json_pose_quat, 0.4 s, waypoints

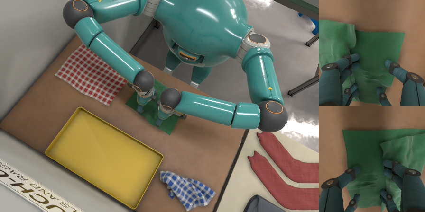R 439 -45 818, -4 3 -100, -100 1 4, 52, tips 0 -35 145, 12 34 147, -12 34 146. L 450 48 818, -3 -3 -100, 100 -1 -3, 58, tips 0 38 145, 12 -36 147, -12 -36 147. Base. Camera 700 101 1669, -31 -10 -95, -49 87 7
{"right": {"position": [0.439, -0.045, 0.818], "rotation": [0.004, 0.704, -0.709, -0.026], "gripper": 0.052, "thumb": [0.000, -0.035, 0.145], "index": [0.012, 0.034, 0.147], "middle": [-0.012, 0.034, 0.146]}, "left": {"position": [0.450, 0.048, 0.818], "rotation": [0.001, -0.710, -0.704, 0.023], "gripper": 0.058, "thumb": [0.000, 0.038, 0.145], "index": [0.012, -0.036, 0.147], "middle": [-0.012, -0.036, 0.147]}, "base": [0.000, 0.000, 0.000]}

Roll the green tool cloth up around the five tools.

{"right": {"position": [0.436, -0.045, 0.816], "rotation": [0.006, 0.704, -0.709, -0.027], "gripper": 0.068, "thumb": [0.000, -0.045, 0.146], "index": [0.012, 0.040, 0.147], "middle": [-0.012, 0.040, 0.146]}, "left": {"position": [0.445, 0.049, 0.816], "rotation": [0.004, -0.710, -0.704, 0.026], "gripper": 0.072, "thumb": [0.000, 0.048, 0.146], "index": [0.012, -0.043, 0.147], "middle": [-0.012, -0.042, 0.147]}}
